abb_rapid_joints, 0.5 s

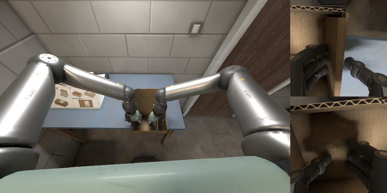R joints 84 25 -116 110 -63 -17 85, 414 -94 21, 4 3 -100, 4 100 3, 26, tips 0 -22 144, 23 22 147, 0 22 147, -23 21 147. L joints 94 15 -124 109 -56 -8 87, 420 61 41, 3 -1 -100, 6 100 -1, 27, tips 0 19 143, 23 -26 146, 0 -25 147, -23 -25 146. Torso joints 787. Base. Head -3 52. Camera 126 -4 707, 62 -3 -79, -5 -100 0
T_ROB_R: MoveAbsJ [83.7,25.1,-115.8,110.2,-62.9,-17.1,85.1], vmax, fine, tool0;
T_ROB_R: g_MoveTo 26.0;
T_ROB_R: Set_thumb [0.0,-21.9,144.5];
T_ROB_R: Set_index [23.0,22.4,146.9];
T_ROB_R: Set_middle [0.0,21.8,147.1];
T_ROB_R: Set_ring [-23.0,21.4,146.8];
T_ROB_L: MoveAbsJ [93.8,15.0,-124.5,109.0,-56.2,-8.4,87.0], vmax, fine, tool0;
T_ROB_L: g_MoveTo 26.7;
T_ROB_L: Set_thumb [0.0,19.4,143.1];
T_ROB_L: Set_index [23.0,-25.7,146.2];
T_ROB_L: Set_middle [0.0,-25.0,146.6];
T_ROB_L: Set_ring [-23.0,-24.5,146.2];
Set_torso [787.3];
Set_base [0.0,0.0,0.0];
Set_head [-3.1,51.9];

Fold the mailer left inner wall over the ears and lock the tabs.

T_ROB_R: MoveAbsJ [82.2,24.8,-117.0,109.2,-61.7,-19.3,84.6], vmax, fine, tool0;
T_ROB_R: g_MoveTo 36.7;
T_ROB_R: Set_thumb [0.0,-33.2,147.6];
T_ROB_R: Set_index [23.0,31.7,150.9];
T_ROB_R: Set_middle [0.0,21.6,147.0];
T_ROB_R: Set_ring [-23.0,21.7,146.7];
T_ROB_L: MoveAbsJ [93.8,18.9,-124.0,110.7,-53.9,-8.8,84.5], vmax, fine, tool0;
T_ROB_L: g_MoveTo 3.4;
T_ROB_L: Set_thumb [0.0,10.4,141.1];
T_ROB_L: Set_index [23.0,-17.1,145.1];
T_ROB_L: Set_middle [0.0,-15.5,144.6];
T_ROB_L: Set_ring [-23.0,-15.9,145.1];
Set_torso [785.8];
Set_head [-3.2,51.8];
